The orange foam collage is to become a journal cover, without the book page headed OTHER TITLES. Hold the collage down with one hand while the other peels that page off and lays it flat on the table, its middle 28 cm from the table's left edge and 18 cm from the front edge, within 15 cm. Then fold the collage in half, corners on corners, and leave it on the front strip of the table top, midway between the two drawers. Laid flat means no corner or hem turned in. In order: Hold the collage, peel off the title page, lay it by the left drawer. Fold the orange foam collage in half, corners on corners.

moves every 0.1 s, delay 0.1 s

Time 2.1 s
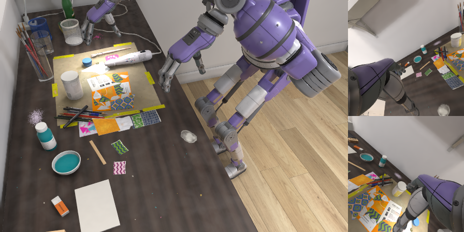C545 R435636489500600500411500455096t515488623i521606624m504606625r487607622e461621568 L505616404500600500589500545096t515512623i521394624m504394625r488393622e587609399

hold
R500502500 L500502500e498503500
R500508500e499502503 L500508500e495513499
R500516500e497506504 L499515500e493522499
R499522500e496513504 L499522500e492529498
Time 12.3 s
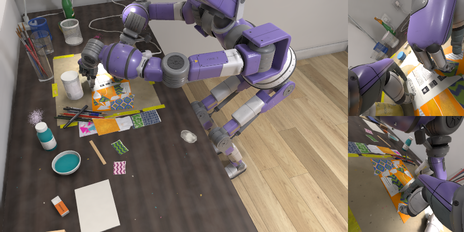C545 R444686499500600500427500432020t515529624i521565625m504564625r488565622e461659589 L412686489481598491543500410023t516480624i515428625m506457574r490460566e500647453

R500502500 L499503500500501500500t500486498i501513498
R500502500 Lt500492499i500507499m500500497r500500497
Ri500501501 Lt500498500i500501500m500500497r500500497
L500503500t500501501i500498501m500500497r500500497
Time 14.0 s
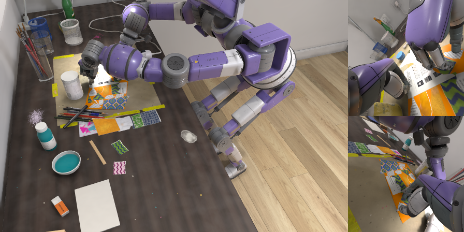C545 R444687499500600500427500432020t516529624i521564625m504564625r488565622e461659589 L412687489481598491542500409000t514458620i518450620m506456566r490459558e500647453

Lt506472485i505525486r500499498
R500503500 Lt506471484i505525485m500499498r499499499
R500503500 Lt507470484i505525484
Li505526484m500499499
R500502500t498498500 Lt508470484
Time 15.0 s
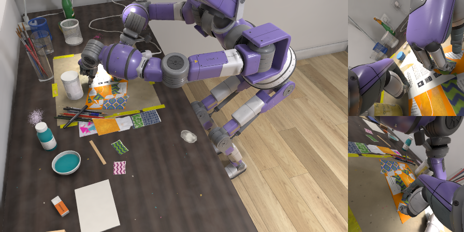C545 R444686499500600500427500432020t515529624i521564625m504564625r488565622e461659589 L412687489481598491542500409000t513459622i518449622m507457566r490458559e500647453

Rt497498501i500501501 L498496504499502501500t501519503i497475503m500500504r500502506e499491504
R500502500 L498498506498504502500t500509501i499488501m500500502e499493506
L498500507497505503500i500498500m500499504r500500501e497496506
Ri499501500 L498500507497505503500i500503500e498497506
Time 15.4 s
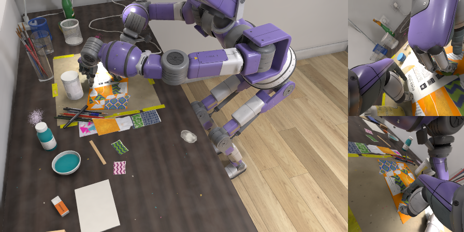C545 R444686499500600500427500432019t514529625i521564626m504564625r488565622e461659589 L412686491479597490539499408023t515479625i515424626m507457571r490460566e499644456

Rt499498500 L498500507497506503500e498498507
L498500508498506503500i500502500
Ri500502500 L498501506498505502500
L498501505498504502500
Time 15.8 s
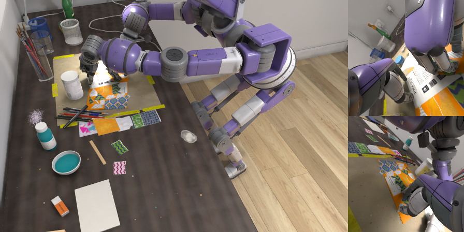C545 R444686499500600500427500432019t514529624i520564625m504564625r488565622e461659589 L411686494474596488531497405023t515480625i515427626m507456574r490460566e499644459

Rt500498500i501502500 L499500504
hold
Rt501497501
Ri500502501
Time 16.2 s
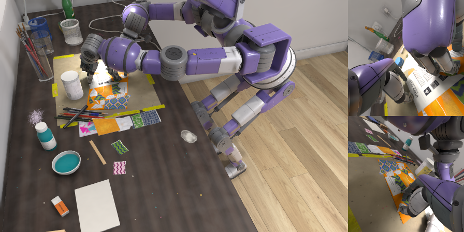C545 R444686499500600500427500432020t514529624i521564625m504564625r488565622e461659589 L410686495472595487529496404023t515480625i515427626m507456574r490460566e498644459

hold
L500502498
L500504496500499500500
L500506497
L500508499
L500509499
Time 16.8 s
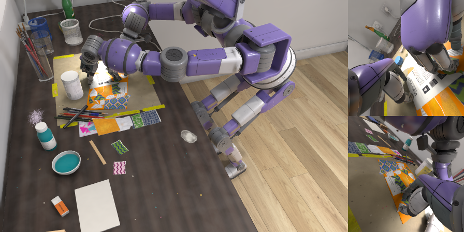C545 R444686499500600500427500432020t514529625i521564625m504564625r488565622e461659589 L410686494472595488530496405023t515480625i514427626m507456574r490460566e499645458

Rt501497500 L500508499499500500500i501500500
hold
L500506498
L500506498i501499500
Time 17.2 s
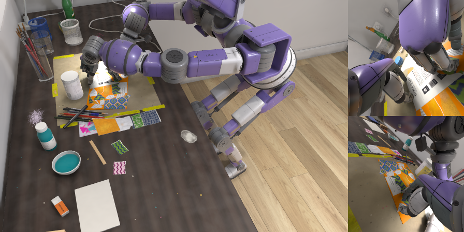C545 R444686499500600500427500432021t515528624i521564625m504564625r488565622e461659589 L410687494471595488530497405023t515480625i514427625m507456574r490460566e499645457

Li502499500
Rt501499501
hold
Ri501502500
Li501500501
Rt501499500
L500506499500500499500
L500507499502500500500
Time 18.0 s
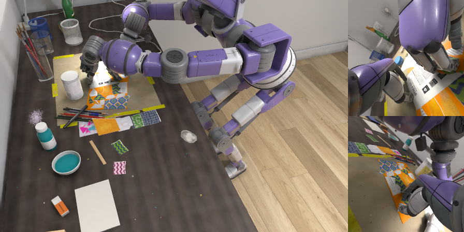C545 R444686499500600500427500432020t515529625i522565625m504564625r488565622e461659589 L410687494471595488530498405023t515479625i515427625m507456574r490460566e499645457

Ri500501501 L500506499503500500500
L500506499i501500501
hold
Ri499501500 Lt501500500
Li501500500
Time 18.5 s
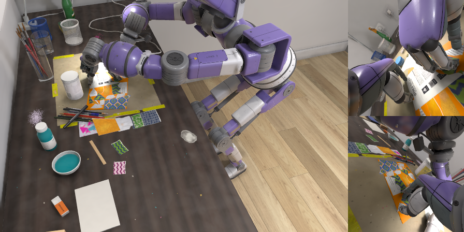C545 R444686499500600500427500432020t515529624i521565625m504564625r488565622e461659589 L410687494470595491530501405023t514480624i515427626m507456574r490460566e499646455

hold
Rt501500500 Lt501499500i500503500
L500506500t501495500i500506500
L499507501
L499507501500500500500t501495500i500508499
L499507502t501495500i500508499
hold
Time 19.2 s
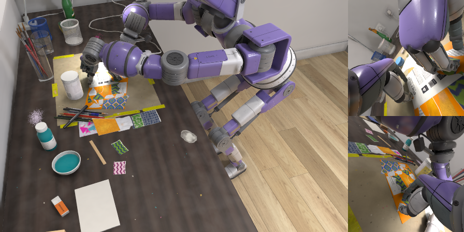C545 R444686499500600500427500432020t516529624i521565625m504564625r488565622e461659589 L410687495469595491530501405017t513477624i515432626m507456574r490460566e499646455

R499503500t499500500 L498506501t502495500i501505500
Ri501500500 Lt502494500i500505500
L499506499t502493500i501505500
L500507498t502493500i501506500
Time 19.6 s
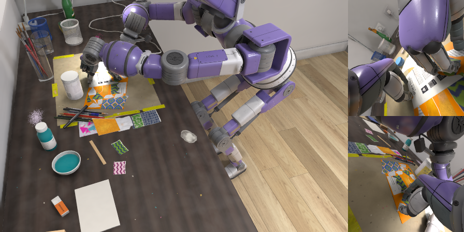C545 R444686499500600500427500432020t516529624i521565625m504564625r488565622e461659589 L410687495470595491530501405013t513475625i515437626m507456574r490460566e499646456

L500507497t502492500i501506500
R500502500 L500507497t502492499i501506500
L500507497t501491499i501508499
Lt501492499i501509499
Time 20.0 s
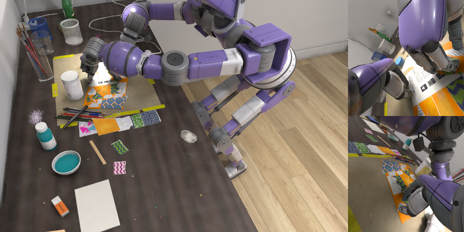C545 R444686499500600500427500432020t516529624i521565625m504564625r488565622e461659589 L410686495469595491530501405005t514469625i516441627m507456574r490460566e499646455

Rt498500500 Lt501494499i502509498
Lt501494500i502509498
Li501508498
L500507498t501495500
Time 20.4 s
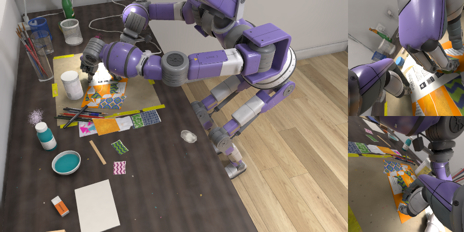C545 R444686499500600500427500432020t516529624i521565625m504564625r488565622e461659589 L410687494469595492530501405000t514463625i517448626m507456574r490460566e499646454

R499503500t498500500 Lt501493500
Lt501493499
Ri500499500 L499504500t501492499
L499500500t502489496i501509497
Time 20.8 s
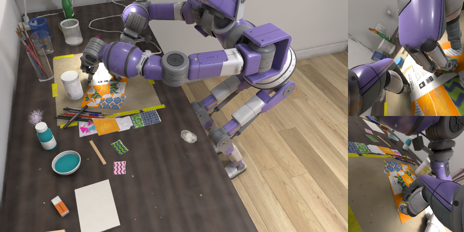C545 R444686499500600500427500432020t515529624i521565625m504564625r488565622e461659589 L411687494470595491530501405000t513460626i517450625m507456574r490460566e499646454

L498497500t502496498i501503499
L499494500t502514500i499485502
R501503501500498500500i500500501 L500493500t501530500i498469501
R503503502500496500500 L500496500t501531499i499468499
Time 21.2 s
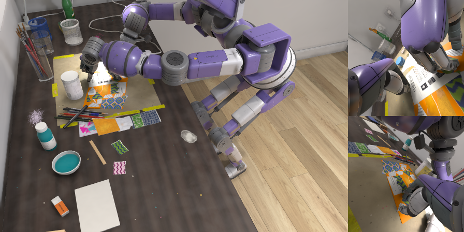C545 R444686499500600500427500432020t515529624i521564625m504564625r488565622e461659589 L410685494470595491530501405000t514462625i517447626m507456574r490460566e499645455

R505503503500495500500 L501498500500500499500i499478498
R506503504501495500500t499500500 L503498500t500509499
R506503504501495499500i500499499 L504498500501498498500
R506503504501495499500 L505500500501497497500
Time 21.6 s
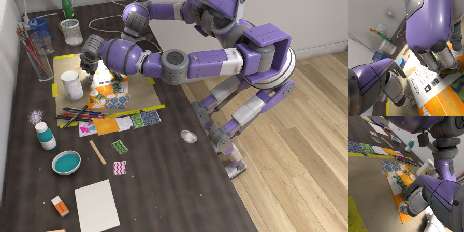C545 R446686500500600499432499427020t514530624i521565626m504564625r488565622e462659592 L411684494471595491530501405043t515493624i515413625m507456574r490460566e500644454

R506503504500494500500t501500500i500498499 L506501500501497496500
R506503503500494500500 L506501500501498496500e500495497
R506503503500495499500t502499500 L505501500501497495500
R505503504501495499500 L505501500501497496500
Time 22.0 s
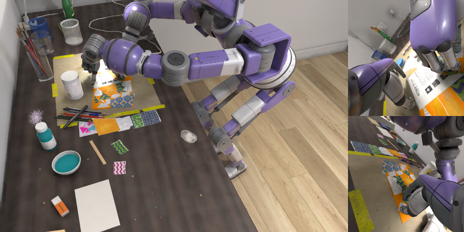C545 R448686501500600499437499422020t514530624i521565626m504564625r488565622e463659594 L414684494477597492534500406044t515493625i515413625m507456574r490460566e500643452

R506503504501494500500 L506501501501497496500
R506503504500494500500i500497499 L506501500501497496500
R506503504500495500500 L505501500501497496500
R505503504501495499500 L505501500501497496500
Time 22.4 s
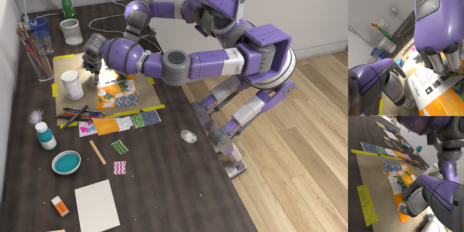C545 R450686503500600499444499417020t515529624i521565625m504564625r488565622e464658597 L417684494483598492539499408044t515493625i515413625m507456574r490460566e500643451

R504502502t501499501 L505501501501498496500
R502502501500498500500 L505501501501498496500
L503501500
hold
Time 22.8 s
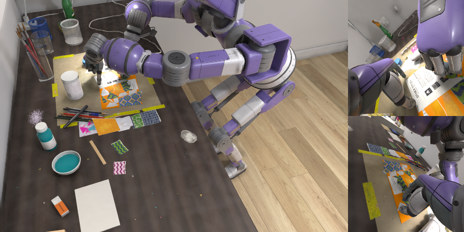C545 R452686504500600500447500415019t515529625i521563625m504564625r488565622e465658597 L419684494489599493542498409044t515493625i515413625m507456574r490460566e501643450

Ri500501500
hold
Ri500502501
L499503499500499500500
L499506497501498501500
L499509497501498501500
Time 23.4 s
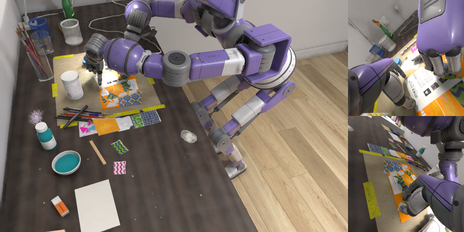C545 R452686504500600500447500415019t515530625i521564625m504564625r488565622e465658597 L419685494489599493543498409044t515493625i515413625m507456574r490460566e501644449

L500510498
L500509500
Rt502498500 L500510499t501499500
L499509499
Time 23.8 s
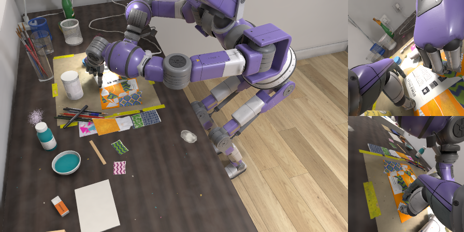C545 R452686504500600500447500415019t515530625i521564625m504564625r488565622e465658598 L419687494488599493544499410044t514494624i514413625m507456574r490460566e501645448

L499507499i501500500
Lt502498500
Lt503498500
Ri500501500
Lt503497501i501501501
Li501503501
L499506500t501492500i500508500
Ri500501500 L498505502499500499500t501488500i500511500
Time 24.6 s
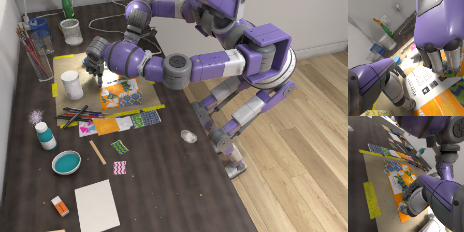C545 R452686504500600499447500415019t515530624i521564625m504564625r488565622e465658598 L419687494487599493544500410044t514494624i515413626m507456574r490460566e501645449

L498505503i500511500
L498505503499500499500t501490500i500505500
Rt500498500 L499505500t501498500i501505500
L500505499t502498500i501505500
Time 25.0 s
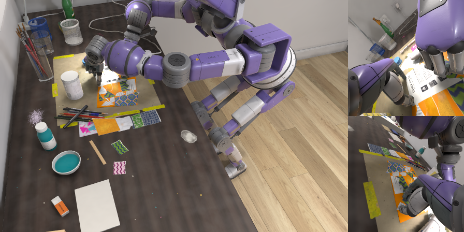C545 R452686504500600500447500415020t516529624i521564625m504564625r488565622e465658598 L418687495488599493544499410030t513484624i514420625m507456574r490460566e500644451

Rt499498500 L501505497t502497500i501505500
Rt499500500r500497500 L501505496t502491499i502511499m500500499
Rt499506499i500497500m500499500r500495500 L501505496t503475494i503527494m500500497r500500497
Rt500512497i500494498m500497499 L501505497t505462487i506539486
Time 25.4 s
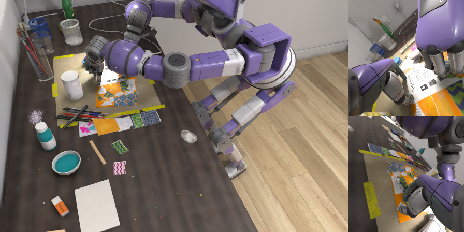C545 R452687504500600500447500415020t516529624i521564625m504564625r488563622e465658598 L418687494488599493544499410023t514479624i515427625m507456574r490460566e501644450

Rt500513496i500493498m500497499r500497500 L501504498500500500500t504471490i504527490m500500497r500500497
Rt499509498r500498500 Lt501490498i501506499m500500497r500500497
Rt499503500i500498500m500500501 L500501500t500500502i499498503m500500497
Rt499499501i500499500m500501501 Lt500507504i498493504m500500497r500500497
